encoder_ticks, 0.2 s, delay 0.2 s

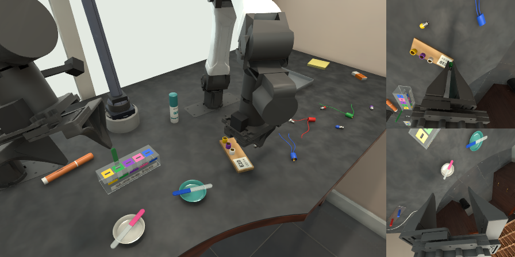R joints 27 -11 101 68 89 53, 294 -137 187, 32 18 -93, 38 87 31, 75. L joints 24 11 104 66 91 -62, 345 220 72, -1 2 -100, 100 8 -1, 9. Camera 623 -146 447, -66 43 -61, 54 84 0
2358,1927,3197,2818,3062,2650,75,2318,2173,3230,2801,3082,1344,9

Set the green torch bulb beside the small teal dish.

2358,1923,3201,2816,3062,2648,75,2499,2143,3274,2789,3087,1155,4
